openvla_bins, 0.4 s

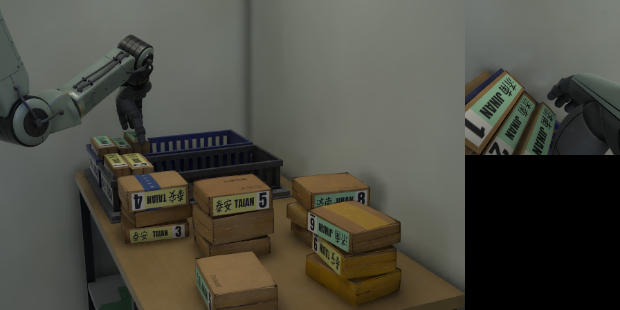R -259 -55 1661, 15 93 35, -37 -27 89, 115, tips 20 -25 140, 27 140 140, 5 138 142, -16 138 138. Base. Camera 521, -1 -96 -27

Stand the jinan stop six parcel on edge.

158 105 77 126 178 149 255 128 127 127 128 128 127 128 130 127 128 130 126 128 128 128
